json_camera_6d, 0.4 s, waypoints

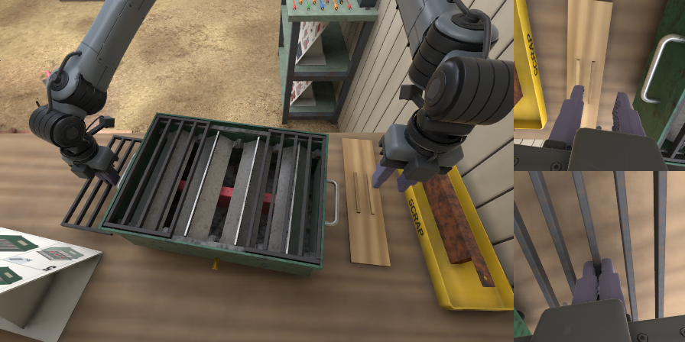R -383 20 682, 1 51 86, -98 -15 10, 7. L 244 18 472, 1 52 85, -98 -15 10, 34. Base. Camera 640, -1 -51 -86
{"right": {"position": [-0.383, 0.020, 0.682], "rotation": [-0.181, 0.846, -0.501, -0.983, -0.149, 0.103], "gripper": 0.007}, "left": {"position": [0.244, 0.018, 0.472], "rotation": [-0.180, 0.842, -0.509, -0.984, -0.148, 0.104], "gripper": 0.034}, "base": [0.000, 0.000, 0.000]}

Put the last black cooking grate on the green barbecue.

{"right": {"position": [-0.374, -0.056, 0.534], "rotation": [-0.182, 0.844, -0.505, -0.983, -0.150, 0.103], "gripper": 0.000}, "left": {"position": [0.243, 0.018, 0.472], "rotation": [-0.180, 0.842, -0.509, -0.984, -0.148, 0.104], "gripper": 0.034}, "base": [0.000, 0.000, 0.000]}
